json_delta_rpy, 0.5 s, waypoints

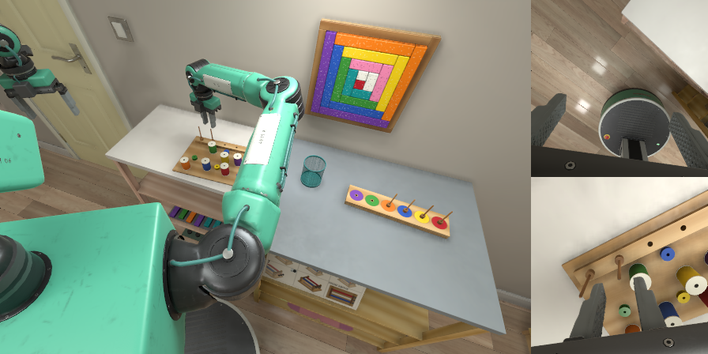R 736 -199 128, 0 0 -100, -68 -73 0, 30. L 638 240 295, 0 0 -100, 0 -100 0, 110. Base. Camera -77 -271 753, 62 -13 -77, -17 -98 2

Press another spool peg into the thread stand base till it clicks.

{"right": {"position": {"x": 0.6, "y": 0.7, "z": -4.1}, "rotation": {"roll": 0.1, "pitch": -0.4, "yaw": 0.0}}, "left": {"position": {"x": -0.4, "y": -0.6, "z": 0.4}, "rotation": {"roll": 0.1, "pitch": -0.1, "yaw": 0.0}}}
